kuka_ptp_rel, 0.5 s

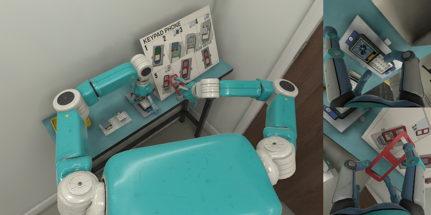R joints 67 53 -56 130 -131 84 -30, 470 -133 69, 58 21 -79, 42 -90 8, 42, tips 0 -27 122, 75 0 121, 0 28 123, -75 0 121. L joints 84 27 -63 83 -98 97 7, 489 49 35, 0 0 -100, 45 -89 0, 40, tips 0 27 111, 95 0 109, 0 -27 111, -95 0 110. Torso joints 341. Base. Camera -126 124 855, 56 -15 -82, -20 -98 4

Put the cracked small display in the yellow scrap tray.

R: GRIP(26.8)
L: PTP_REL {A1 0.73, A2 0.14, A3 -0.12, A4 -6.58, A5 -0.08, A6 -0.75, A7 -6.38}
L: GRIP(36.1)
L: SET_thumb({thumb_x 0.0, thumb_y -1.0, thumb_z -0.3})
L: SET_middle({middle_x 0.0, middle_y -0.4, middle_z 1.1})
L: SET_ring({ring_x -1.1, ring_y 0.0, ring_z -0.8})
